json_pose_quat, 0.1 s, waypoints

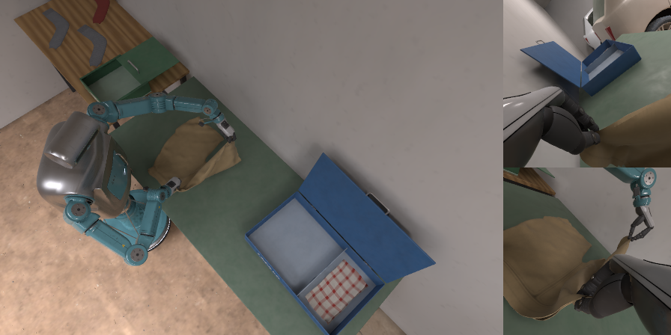R 396 -8 127, 2 9 -100, 58 81 9, 0, tips 15 37 125, 21 51 126, 8 50 125. L 680 239 207, 16 -13 -98, -77 61 -20, 0, tips 16 -36 124, 22 -49 125, 5 -46 124. Base. Camera 723 -640 1827, 4 41 -91, 100 0 4
{"right": {"position": [0.396, -0.008, 0.127], "rotation": [0.004, -0.303, -0.952, -0.048], "gripper": 0.000, "thumb": [0.015, 0.037, 0.125], "index": [0.021, 0.051, 0.126], "middle": [0.008, 0.050, 0.125]}, "left": {"position": [0.680, 0.239, 0.207], "rotation": [0.044, -0.434, 0.895, -0.093], "gripper": 0.000, "thumb": [0.016, -0.036, 0.124], "index": [0.022, -0.049, 0.125], "middle": [0.005, -0.046, 0.124]}, "base": [0.000, 0.000, 0.000]}

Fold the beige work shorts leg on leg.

{"right": {"position": [0.398, -0.012, 0.127], "rotation": [0.004, -0.307, -0.951, -0.048], "thumb": [0.019, 0.071, 0.109], "index": [0.019, 0.028, 0.115], "middle": [0.005, 0.040, 0.119]}, "left": {"position": [0.684, 0.232, 0.207], "rotation": [0.044, -0.430, 0.897, -0.093], "thumb": [0.019, -0.067, 0.110], "index": [0.018, -0.027, 0.114], "middle": [0.005, -0.038, 0.119]}, "base": [-0.001, 0.000, 0.010]}
